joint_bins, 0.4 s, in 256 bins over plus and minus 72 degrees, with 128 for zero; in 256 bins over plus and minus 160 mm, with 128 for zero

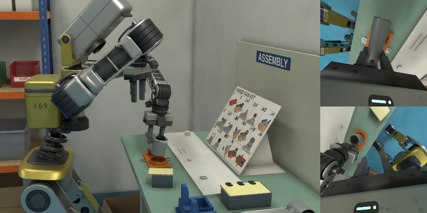R joints 130 10 -93 111 -51 80 -47, 260 35 287, 0 1 -100, -59 -81 -1, 40. L joints 100 42 -112 121 -83 77 1, 328 149 83, -14 3 -99, 95 27 -13, 35. Torso joints 366. Base. Camera 238 -1469 604, 7 97 -23, 100 -7 1

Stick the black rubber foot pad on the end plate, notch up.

128 128 128 128 128 128 128 92 123 131 123 135 106 119 127 58 128 128 128 128
